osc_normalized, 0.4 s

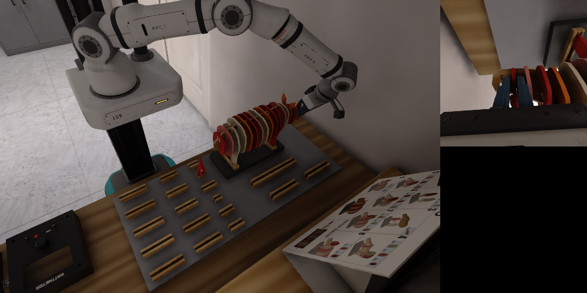R 431 556 899, -42 0 -91, -1 -100 0, 12. Base. Camera 853 -107 1495, -55 38 -74, 55 84 3

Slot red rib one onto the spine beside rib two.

[0.074, 0.000, 0.261, 0.001, 0.001, -0.014, 0.78, 0.000, 0.000, 0.000]
